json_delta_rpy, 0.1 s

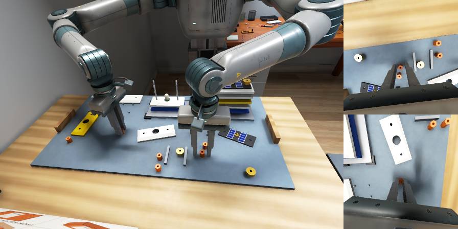R 619 -316 893, 0 0 -100, 98 -20 0, 15. L 696 -14 891, 0 -1 -100, 1 -100 1, 31. Base. Camera 1049 -15 1344, -75 -17 -64, -15 98 -9

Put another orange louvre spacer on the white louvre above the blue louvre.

{"right": {"position": {"x": -0.4, "y": -0.3, "z": 12.3}, "grip": 0.07}}
